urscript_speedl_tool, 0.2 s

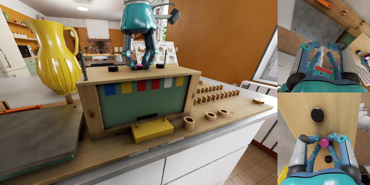R 2 42 288, 4 100 8, -61 8 -79, 29, tips 0 -20 122, 21 0 123, 0 23 122, -21 0 123. L -258 -51 176, -1 100 1, -7 -1 100, 27, tips 0 21 123, 20 0 123, 0 -20 123, -20 0 123. Base. Head -17 24. Camera 208, 0 41 91, 100 0 0

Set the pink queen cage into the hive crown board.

speedl(in_tool([0.000, 0.000, 0.000, 0.00, 0.00, 0.00]), a=5) # right
rq_move(164) # right
set_thumb([0.000, 0.002, 0.005]) # right
set_index([0.000, 0.000, 0.000]) # right
set_middle([0.000, 0.017, 0.003]) # right
set_ring([0.000, 0.000, 0.000]) # right
speedl(in_tool([0.000, 0.000, 0.000, 0.00, 0.00, 0.00]), a=5) # left
rq_move(200) # left
set_thumb([0.000, 0.000, 0.000]) # left
set_index([0.000, 0.000, 0.000]) # left
set_middle([0.000, 0.000, 0.000]) # left
set_ring([0.000, 0.000, 0.000]) # left
set_base([0.000, 0.000, 0.00])
set_head([0.00, 0.00])
